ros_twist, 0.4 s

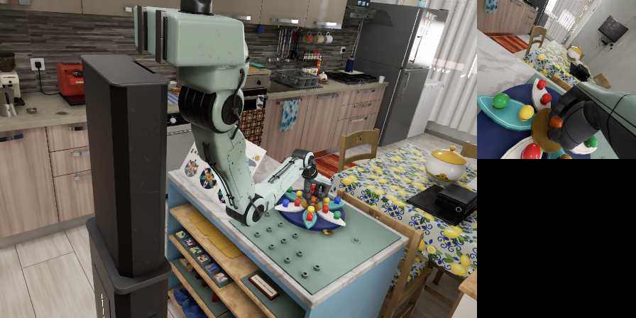R 721 170 68, 5 0 -100, 100 -2 5, 13, tips 20 39 148, 31 71 150, 8 71 150, -14 49 73. Base. Camera -307 -632 812, 55 72 -43, 82 -56 11

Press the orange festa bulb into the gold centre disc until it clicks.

twist: {linear: {x: -0.001, y: 0.001, z: -0.003}, angular: {x: 0.00, y: 0.00, z: 0.00}}
gripper: {position: 0.015}
thumb: {thumb_x: -0.002, thumb_y: -0.018, thumb_z: 0.003}
index: {index_x: 0.004, index_y: 0.015, index_z: 0.003}
middle: {middle_x: 0.001, middle_y: 0.013, middle_z: 0.004}
ring: {ring_x: 0.000, ring_y: 0.000, ring_z: 0.000}
cmd_vel: {linear: {x: 0.000, y: 0.000}, angular: {z: 0.000}}
